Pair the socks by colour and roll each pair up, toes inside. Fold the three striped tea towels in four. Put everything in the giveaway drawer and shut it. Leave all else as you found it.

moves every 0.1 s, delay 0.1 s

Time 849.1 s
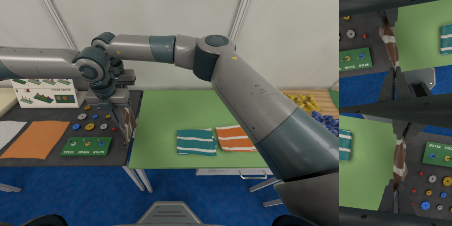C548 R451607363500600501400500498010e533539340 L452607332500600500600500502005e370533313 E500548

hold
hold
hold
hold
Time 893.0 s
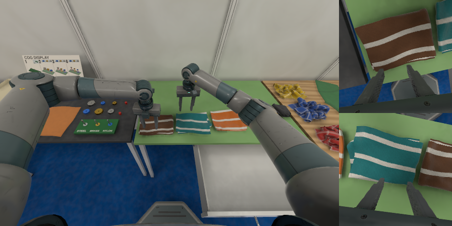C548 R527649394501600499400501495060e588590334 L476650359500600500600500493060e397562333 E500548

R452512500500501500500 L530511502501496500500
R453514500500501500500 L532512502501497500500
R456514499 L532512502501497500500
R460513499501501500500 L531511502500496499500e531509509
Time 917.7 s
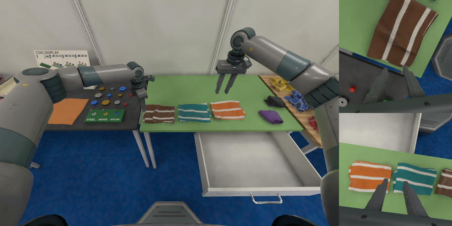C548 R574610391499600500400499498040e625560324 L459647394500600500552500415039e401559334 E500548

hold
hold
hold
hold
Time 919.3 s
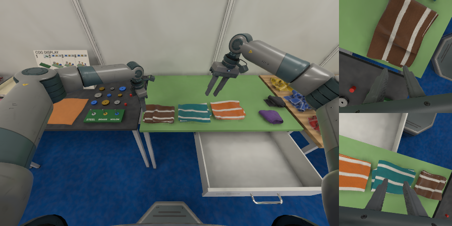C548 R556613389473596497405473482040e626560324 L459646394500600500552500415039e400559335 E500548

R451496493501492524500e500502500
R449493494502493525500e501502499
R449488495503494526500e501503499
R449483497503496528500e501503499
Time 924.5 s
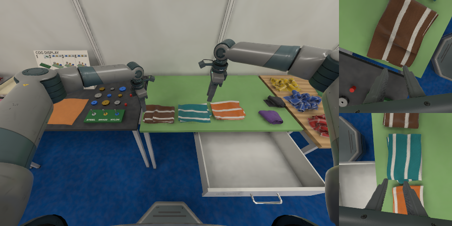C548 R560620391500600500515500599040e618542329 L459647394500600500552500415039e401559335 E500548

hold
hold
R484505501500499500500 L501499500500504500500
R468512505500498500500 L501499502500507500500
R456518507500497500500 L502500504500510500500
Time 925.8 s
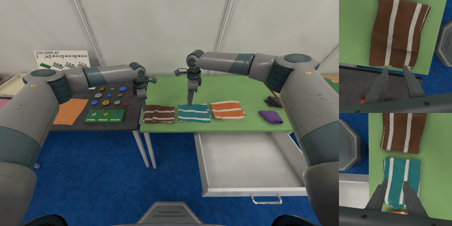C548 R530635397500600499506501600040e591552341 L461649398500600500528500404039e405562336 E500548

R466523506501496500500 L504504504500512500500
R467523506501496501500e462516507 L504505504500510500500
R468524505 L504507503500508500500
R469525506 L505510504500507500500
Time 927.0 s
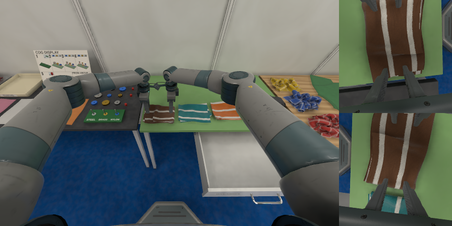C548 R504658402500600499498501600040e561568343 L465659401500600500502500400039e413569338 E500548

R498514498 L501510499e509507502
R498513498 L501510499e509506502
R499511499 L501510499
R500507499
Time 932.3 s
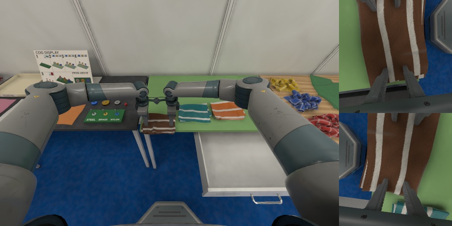C548 R505665380500600501498499600040e577571342 L465666380500600500502500400039e399571332 E500548

R503499483 L503500483
hold
L502500493500501500500
L501500497
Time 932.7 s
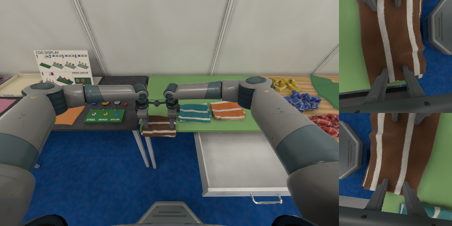C548 R506665376500600501498499600040e579571342 L466666376500600500502500400039e398571332 E500548

hold
hold
hold
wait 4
R499493498502500500503 L499492498502500500503
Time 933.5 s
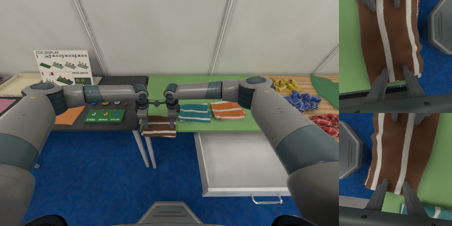C548 R506665376500600500498500600040e579571342 L466666376500600500501500400039e398571332 E500548

R497487498503500501505 L498485498504500500506
R497483497505500501500 L498480498506499500500
R497482496506500501507 L498479496507499500507
R499484493509500500500 L499482493510499500500
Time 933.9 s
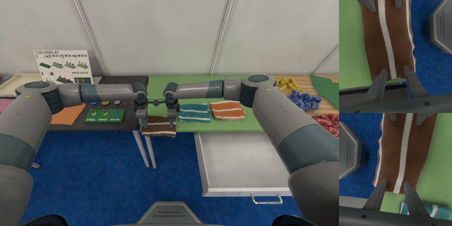C548 R505661376500600505498495600052e581568342 L465661375500600505502505400052e395568330 E500548

R500487491513500500508 L500485491513500501508
R500488486516500500500 L500488486516500501500
R500489481517500500507 L502489481517500500507
R501490476517500500500e508494499 L501490476517500500500e484500491
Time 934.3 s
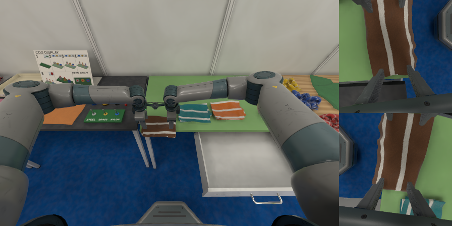C548 R505657372500598520498480598067e584565342 L465657372499598521502521402067e389567328 E500548

R500491474517499501508e506497499 L502491474517500500508
R501493474517499501500e502501499 L501492475517500500500
R500494476517500501504e498504500 L502493476517500500504
R501496479517500500500e495509500 L502495479517500500500
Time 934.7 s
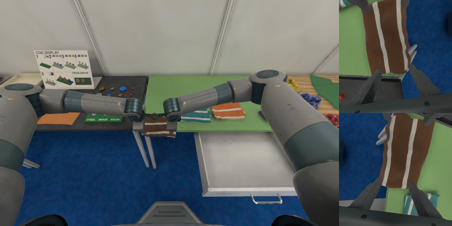C548 R505655365499592539498461592079e586565342 L465655364499592539502539408079e385569325 E500548

R500498482517500500504 L502497482517500500504
R500500485517500500500 L501500484517500499500
R500502486517500500503 L501502486517500499503
R500504487517500500500 L501504486517500500500
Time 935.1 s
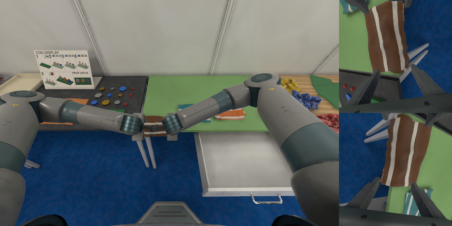C548 R505655360499583555498445583086e583569342 L465655359499583555502555417086e384575323 E500548

R500506487517500500504 L501506487518500500504
R500509488517500501500 L501508488518500500500
R501509490517500501500 L501508490517500500500
R501507492 L501506493512500500500
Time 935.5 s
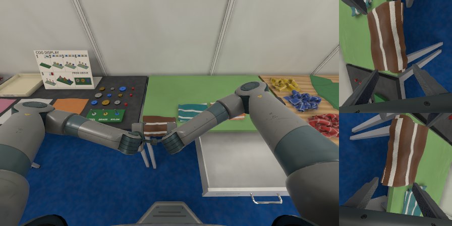C548 R505657356498572570499430572090e578578341 L465657356499571570502570429090e386585320 E500548

R500503495507500500500
hold
hold
hold
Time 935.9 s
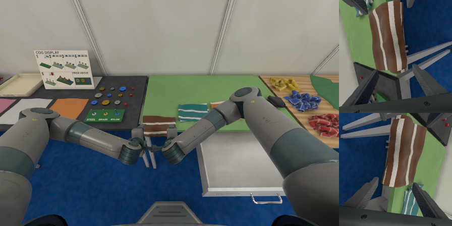C548 R505658355498567574499426567090e576581340 L465658355499567574502574433090e387589320 E500548

hold
L501499498
R501503499500500500505e499499500 L501503499500500500505e502499502
R501511500e498504499 L501511500
R501517503500500500511 L501518503500500500509
R500520505 L501521506
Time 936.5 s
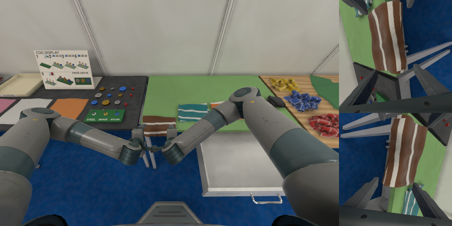C548 R505660356499567574499426567090e576582340 L465660355499567574502574433100e387589320 E500548

R500519508500500500516 L501520508500500500506
R500517510 L501518510
R501515514 L500515513
R501513517 L501513517
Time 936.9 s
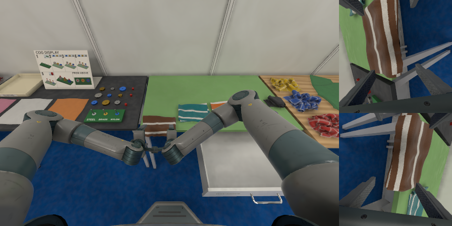C548 R505666358499567574498426567106e576584339 L465666357498567574502574433106e388592319 E500548

R501510521e502499500 L500510521e503497503
R501508524e501496501 L501508523e504494505
R500504524501500500497e501494502 L501504523500501500497
R500501522e502494502 L500501522
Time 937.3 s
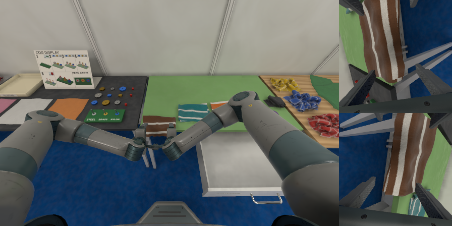C548 R505670365499567574498426567106e576584339 L465670365499567574502574433106e389591320 E500548

R500498518500500501496e502493502 L500497519500500501496
R500495514e503493502 L500495514
R501493510500500500490 L501493509500500500490
R501492505 L501492504
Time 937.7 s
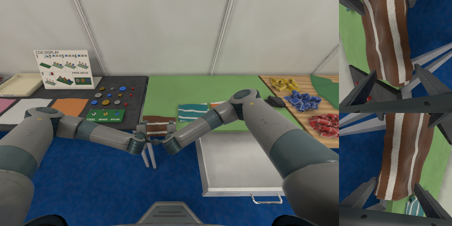C548 R505670371499567574499426567090e577582340 L465670370498567574501574433090e389589321 E500548

R501490501500500500490 L501490501501500500490
R500489498 L500489499
R500487497500500500490 L500487497500500500490
R501485495 L500485495
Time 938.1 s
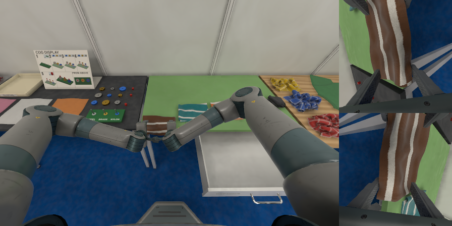C548 R505667372499567574499426567080e577580340 L465667371499567574501574433080e389587322 E500548

R501483493501500500490 L500483493500500500490
R501481491 L501481490
R501484491 L501483491
R501489493
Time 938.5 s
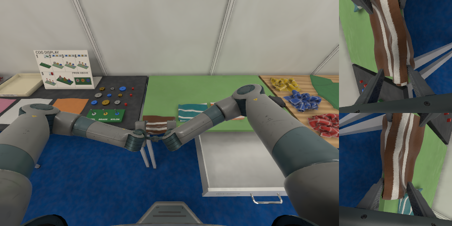C548 R505663370498567574499426567060e578578340 L465663370499567574501574433060e388585322 E500548

hold
hold
hold
hold
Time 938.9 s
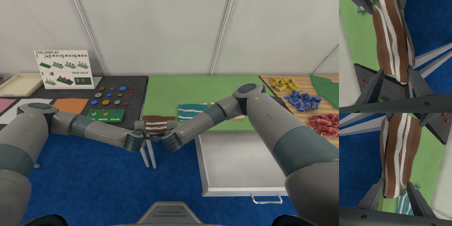C548 R505660369499567574499426567060e578577341 L465660368499567574501574433060e387585322 E500548

hold
hold
R500500500500500500513 L500499499500500500513
R500501501 L500501501
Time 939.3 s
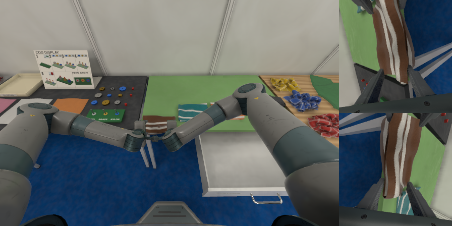C548 R505660369499567574499426567060e578577341 L465660368499567574501574433060e387585322 E500548

R500504502500500500514 L500504502500500500519
R500506503 L500506503
R501508503500500500514e498501500 L501508503500500500513e503501502
R501508503 L500508503
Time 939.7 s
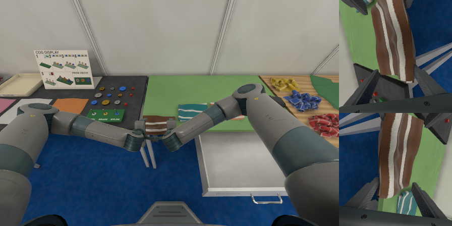C548 R505662370499567574499426567099e578578341 L465662369499567574501574433099e387585321 E500548

R501509502500500500505 L500509502500500500505
R500511500 L500510501
R500513499500500500504 L501513499500500500505
R501515499 L501514499
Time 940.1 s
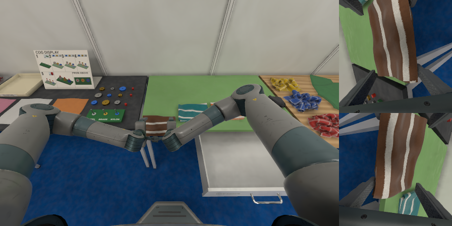C548 R505665371499567574499426567109e577580340 L465665370499567574501574433110e388587321 E500548

R501515499500500500505 L501515498500500501505
R501513498 L501513498
R500510499 L501510499
R500506502 L500506502
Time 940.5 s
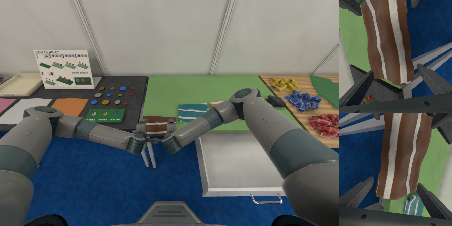C548 R505669371499567574499426567114e577582339 L465669370498567574501574433115e389589321 E500548

R500502505 L500503505
R500500510 L501501510
R501499514 L501499514
R501499514 L501499514e503494504
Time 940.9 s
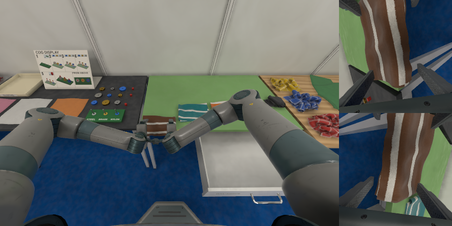C548 R505671373499567574498426567114e577583339 L465671372498567574501574433115e390590321 E500548

R501499512500500501497 L500498512501500500497e502494504
R500496506500500501497 L500496506
R500493501 L500493501
R501488497500500500500e500490503 L500488497500500500500
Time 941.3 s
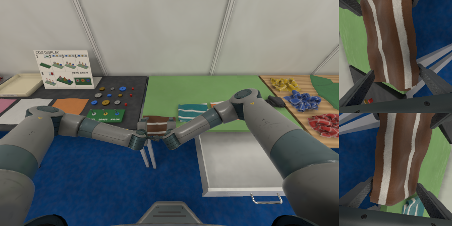C548 R505671376498567574499426567111e577582339 L465671375498567574501574433112e390588322 E500548

R501486495500500500493 L500486495500500500493
R501485493 L500485493
R501486491500500500495 L501486491500500500495
R501487490 L501486490
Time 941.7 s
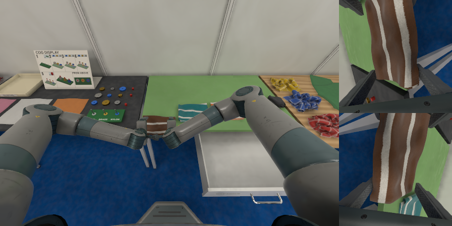C548 R505667375498567574499426567099e578579340 L465667374498567574501574433100e389586322 E500548

R501487489500500500495 L501486489500500500495
R500487489 L501486489
R501486489500500500495 L501486489500500500495
R501487490 L501487490
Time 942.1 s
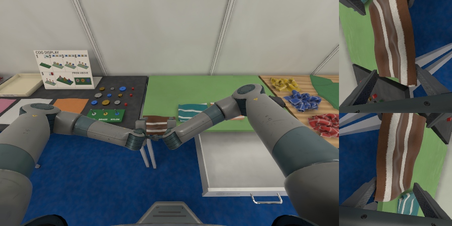C548 R505663372498567574499426567089e578577341 L465663371499567574501574433090e388585322 E500548

R501489490500500500497 L501489490500500500497
R500492490 L500493490
R500495490500500500497 L500496490500500500496
R500498489 L501498489e500500500
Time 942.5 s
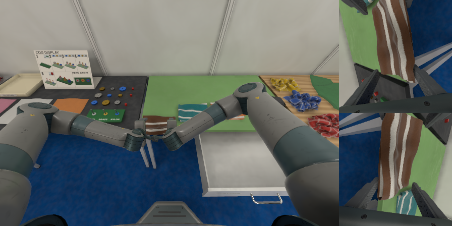C548 R505660369498567574499426567083e578576341 L465660368499567574501574433083e387584322 E500548

R501499489500500500496 L501499489500500500497e501500501
R501499488 L501499488
R501499489 L501498489
R500499491 L501499491
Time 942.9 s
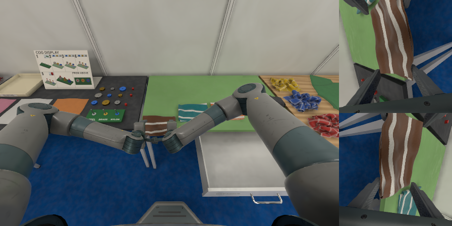C548 R505660366498567574499426567079e578577341 L465660365499567574501574433080e387585322 E500548

L500499495
hold
hold
hold
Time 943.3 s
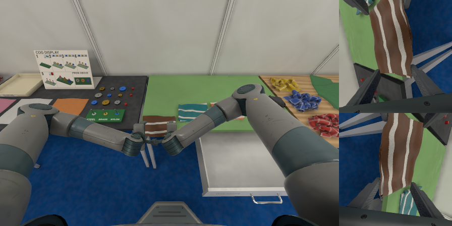C548 R505659364498567574499426567079e578578341 L465660363499567574501574433080e387585321 E500548

hold
hold
hold
hold
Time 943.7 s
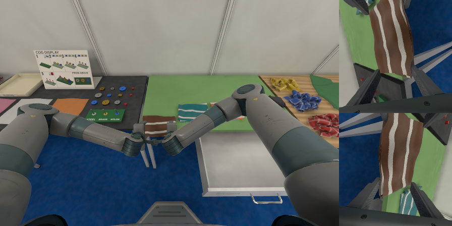C548 R505660364498567574499426567079e578578341 L465660363499567574501574433080e387585321 E500548

hold
R501499499
hold
hold
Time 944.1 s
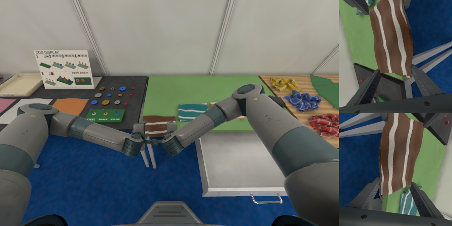C548 R505660364498567574499426567079e578578341 L465660363499567574501574433080e387585321 E500548

hold
hold
hold
R500499496505500500495e493503500 L501498496505500500495
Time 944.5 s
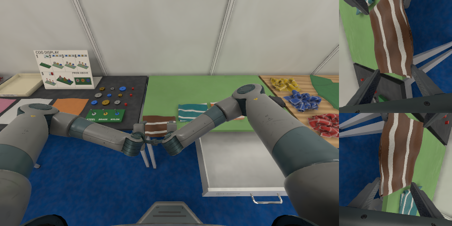C548 R505659364498567574499426567079e578578341 L465660363499567574501574433080e387585321 E500548

R500498493509500500490 L501498493509500500490
R500499491513500500500 L501499490512500500500
R501498492514500500495 L501498491514500500495
R501498493515501500500 L501498493515500500500
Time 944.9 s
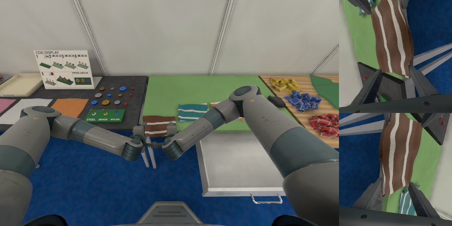C548 R505660362498560580499420560064e574582340 L465660362499560580501580440065e388590320 E500548

R501499495515501500495 L501498495515500500495
R501499497515500500500 L501498497515500500500
R501499498514500500500e491521493 L501499498513500500500
R501500500510500500500e499520493 L501500500510499500500e504516493
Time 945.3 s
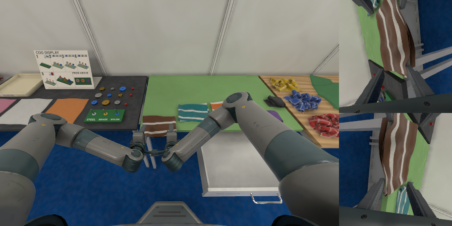C548 R505659361499547588499411547059e570588338 L465659360499547589501589453060e390597317 E500548

R500502502506500500495e505517493 L501502503506499500495
R501503506e509513494 L500503506
R501504509e511510495 L500504509
R501504510e511509495 L500504510
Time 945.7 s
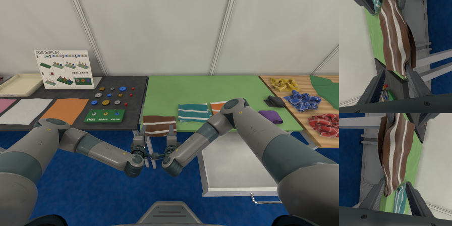C548 R505660362499540591499409540054e572593336 L465660362498540591501591460055e391600316 E500548

R501504511500500501495e511508495 L501503510500501500495
R501503509e508505497 L501502509
R500502507e505503498 L501501507
hold
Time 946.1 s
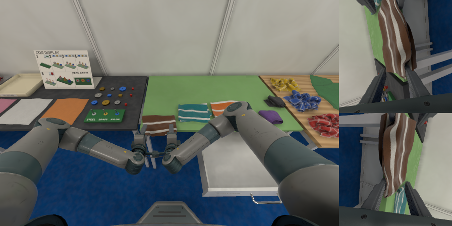C548 R505662366499540591500409540050e574595335 L465662365498540592501592460050e391599317 E500548

L500500502
hold
R501499500500500500495 L500499500500500500495
R501498499
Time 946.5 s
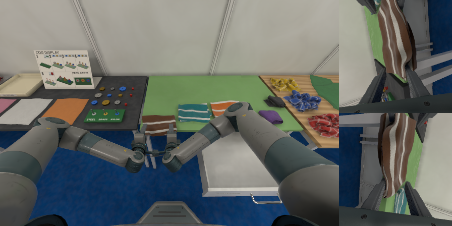C548 R505662367498540591500409540050e575595335 L465662366499540591501591460048e390599317 E500548

L501498499
hold
R500498499500500500495 L501498498500499500495
R500497498 L501498498
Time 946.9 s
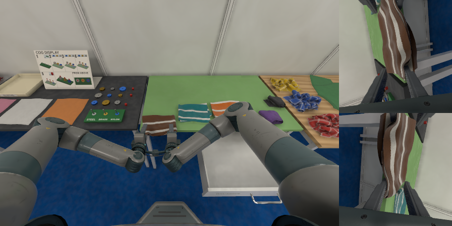C548 R505662367499541591500409541045e575595335 L465662366499541591501591459045e390599317 E500548

L500497497
R501497498
hold
hold
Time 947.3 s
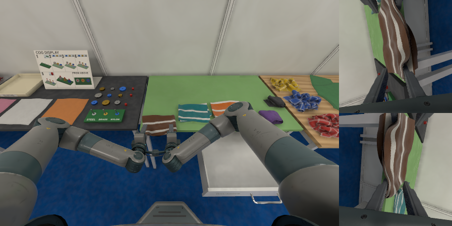C548 R505661366498541591500409541040e575595335 L465661366498541591501591459040e391599317 E500548

hold
hold
R500501498501500500491 L501497497500501501507
R500503497501500500482 L502495495500501501513
R500505496 L502494494
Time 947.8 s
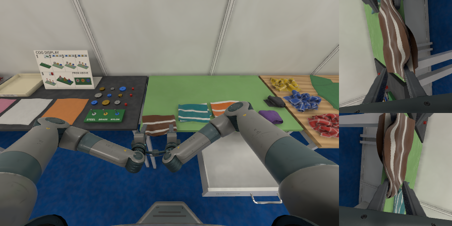C548 R505661366499540592500408540022e574596335 L465661365498541591501591459053e390599317 E500548

R500506496500500500490e503510495 L501495494500500500507
R500506496e504510495 L500496495
R501505496500500500496e504509495 L500498496500500500510
R501504496e504508495 L501501496
